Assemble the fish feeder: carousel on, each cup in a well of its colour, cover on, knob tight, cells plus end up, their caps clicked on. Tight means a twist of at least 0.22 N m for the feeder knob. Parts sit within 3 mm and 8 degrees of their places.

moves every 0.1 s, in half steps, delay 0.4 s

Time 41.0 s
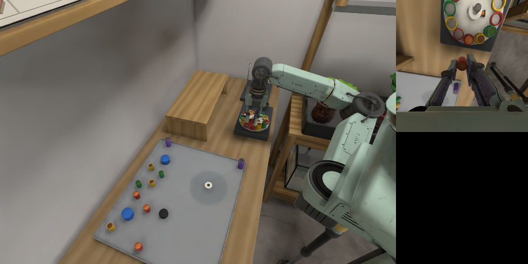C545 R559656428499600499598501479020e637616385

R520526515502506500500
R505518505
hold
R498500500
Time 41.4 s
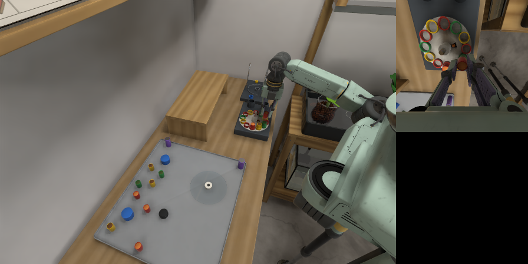C545 R576659440500600499595500468020e641615380

hold
R498502500
R498512500
R498524500
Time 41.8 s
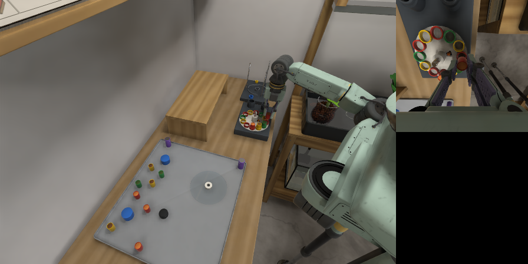C545 R579662442500600500594500466020e643617380

R500532500
R500532500
R500526500
R500522500
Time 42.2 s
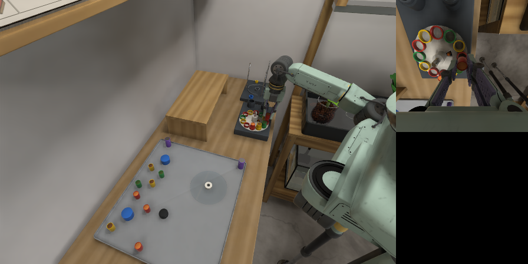C545 R578665442500600500594500466020e643618380

hold
R500506500
hold
hold
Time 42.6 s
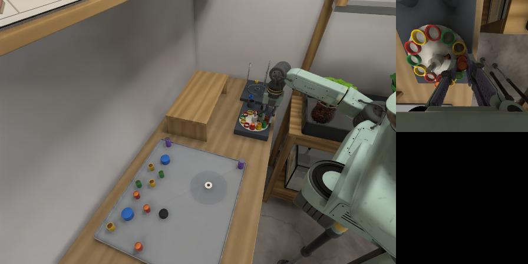C545 R578670442500600500594500466020e644620380

R500500500500500500510
hold
hold
hold
R500492500
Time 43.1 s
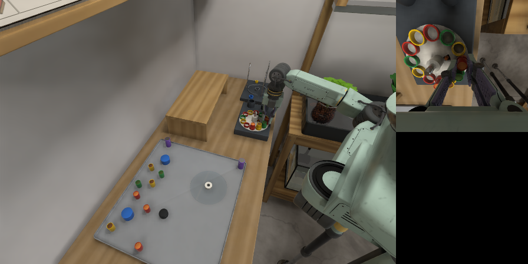C545 R578671442500600500594500466021e644621380

R500476500
R492452497
R477430491
R447426478500500500506
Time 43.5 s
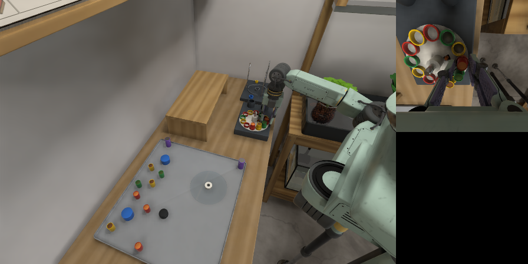C545 R578671442500600500594500466030e644621380

R414440463
R390462452
R374480448
R371494445500502500500
